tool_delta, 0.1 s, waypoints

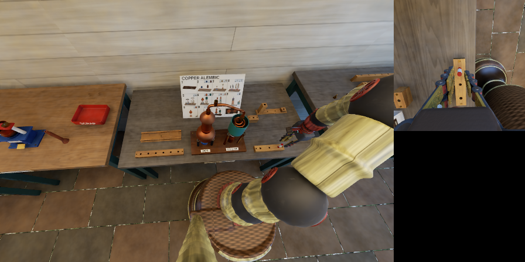R 538 769 330, 0 100 0, 7 0 -100, 25. Base. Camera 873, 0 88 47, 100 0 0

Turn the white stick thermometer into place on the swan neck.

R498501513500500499500 B500499500
